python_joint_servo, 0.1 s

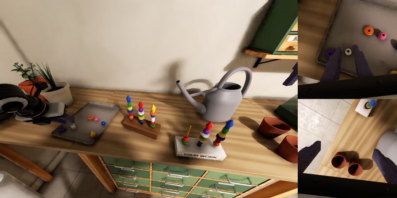R joints 155 55 -125 85 -58 114 -85, 392 -387 327, 0 0 -100, 94 34 0, 128. L joints 74 90 -72 122 -113 74 55, 457 448 74, 47 16 -87, 33 -94 0, 28. Torso joints 311. Base. Head 6 35. Camera 158 9 448, 81 9 -57, 10 -99 0
right.servo_j([2.706, 0.961, -2.189, 1.478, -1.014, 1.991, -1.476])
right.gripper.move(0.128)
left.servo_j([1.300, 1.564, -1.257, 2.135, -1.971, 1.290, 0.961])
left.gripper.move(0.028)
torso.move(0.311)
base.move(0.000, 0.000, 0.000)
head.move(0.104, 0.611)

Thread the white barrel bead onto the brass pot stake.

left.servo_j([1.296, 1.564, -1.260, 2.132, -1.976, 1.285, 0.964])
